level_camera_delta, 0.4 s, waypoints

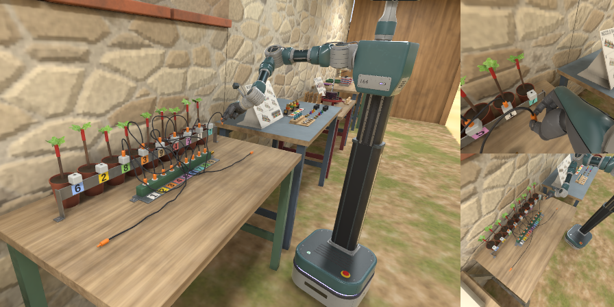R -16 372 1414, -62 78 -10, -15 0 99, 1, tips 15 35 124, 16 59 126, 7 44 64, -11 43 56, -22 42 51. Base. Camera 558, 2 37 93, 100 -6 0

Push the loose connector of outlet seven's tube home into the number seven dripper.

R468507575499511512499t502509497i501490497m500500500r500500500l500500501 B500500500
